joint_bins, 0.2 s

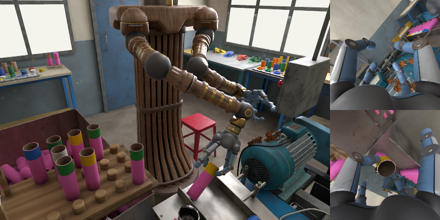R joints 13 90 -118 79 75 -93 59, 757 -149 937, 11 -57 -81, 98 17 1, 46, tips 0 -33 178, 121 0 175, -1 33 178, -116 0 177. L joints -43 83 137 134 28 -116 -29, 644 247 1085, 97 -26 0, -26 -97 0, 79, tips 0 50 179, 49 0 179, 0 -49 179, -49 0 179. Torso joints 398. Base. Camera 1321 -666 1598, -80 40 -45, 44 90 1

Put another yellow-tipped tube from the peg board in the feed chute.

142 121 134 130 130 152 121 41 128 128 128 128 128 128 128 128 128 128 128 128 128 127 129 127 128 128 128 103 128 128 128 128 128 128 128 128 128 128 128 128 130 128 128 128
